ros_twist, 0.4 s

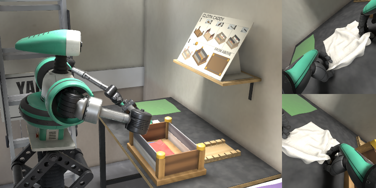R 495 57 819, 0 11 -99, 100 -1 0, 25, tips 16 28 125, 26 69 127, 6 66 125, -10 40 61, -21 40 55. L 475 242 820, -1 -7 -100, -100 1 1, 25, tips 15 -29 124, 25 -68 126, 6 -68 125, -10 -40 61, -21 -39 55. Base. Camera -191 -1497 1660, 37 87 -34, 92 -39 2

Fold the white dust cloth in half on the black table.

right_twist: {linear: {x: -0.016, y: 0.002, z: -0.001}, angular: {x: 0.00, y: 0.00, z: 0.00}}
right_gripper: {position: 0.057}
right_thumb: {thumb_x: 0.000, thumb_y: 0.001, thumb_z: 0.000}
right_index: {index_x: -0.005, index_y: -0.003, index_z: -0.003}
right_middle: {middle_x: 0.000, middle_y: 0.017, middle_z: -0.002}
right_ring: {ring_x: 0.000, ring_y: 0.000, ring_z: 0.000}
right_little: {little_x: 0.000, little_y: -0.002, little_z: 0.009}
left_twist: {linear: {x: -0.014, y: 0.000, z: -0.001}, angular: {x: 0.00, y: 0.00, z: 0.00}}
left_gripper: {position: 0.057}
left_thumb: {thumb_x: 0.000, thumb_y: 0.002, thumb_z: -0.001}
left_index: {index_x: -0.005, index_y: -0.009, index_z: -0.002}
left_middle: {middle_x: 0.000, middle_y: -0.014, middle_z: -0.001}
left_ring: {ring_x: 0.000, ring_y: 0.000, ring_z: 0.000}
left_little: {little_x: -0.001, little_y: 0.000, little_z: 0.002}
cmd_vel: {linear: {x: 0.000, y: 0.000}, angular: {z: 0.000}}
